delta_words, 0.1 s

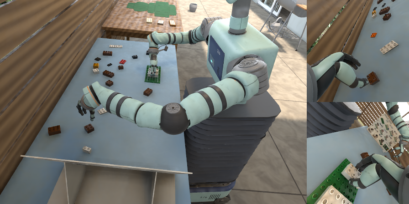R 57 667 1060, 0 100 0, -5 0 -100, 26, tips 13 19 104, 18 57 105, 3 57 105. L -224 620 614, 0 100 0, 76 0 -65, 40, tips 13 -13 104, 18 -66 105, 3 -66 105. Base. Camera 1448, 6 65 76, 100 -9 0

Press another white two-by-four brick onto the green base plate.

R right 1 down 8 away 1 tipaway 0 close 15t502525492i499483495m500490497 L right 0 open 1t500500500 B500500500
